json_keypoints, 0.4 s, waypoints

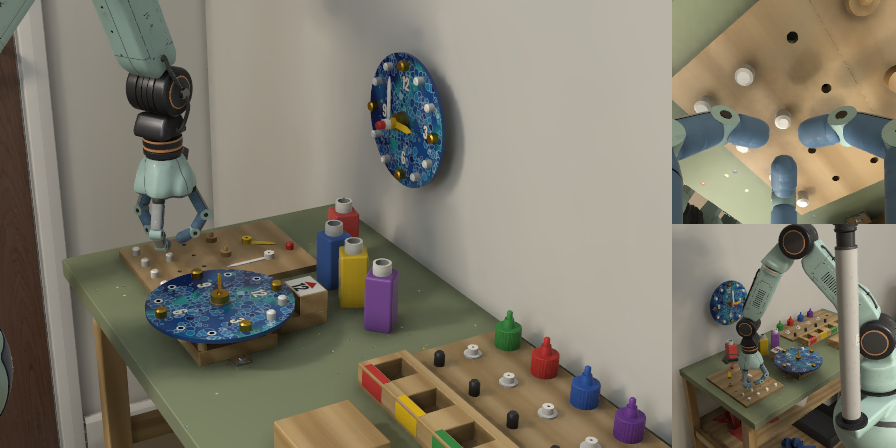R 369 189 41, 1 0 -100, 40 -92 0, 22, tips 0 -19 133, 16 10 133, -16 9 132. Base. Camera -145 -1325 779, 43 81 -41, 88 -47 1
{"arm": {"points": [368.8, 188.7, 161.0, 361.0, 208.3, 41.0, 377.8, 169.8, 41.0], "thumb": [0.0, -19.3, 132.5], "index": [16.4, 9.5, 132.8], "middle": [-16.3, 9.3, 132.5]}, "base": [0.0, 0.0, 0.000]}

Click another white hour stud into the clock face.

{"arm": {"points": [368.7, 188.1, 139.7, 360.9, 207.8, 19.7, 377.8, 169.2, 19.7], "thumb": [0.0, -19.7, 132.3], "index": [16.0, 9.8, 132.8], "middle": [-16.7, 10.1, 132.4]}}
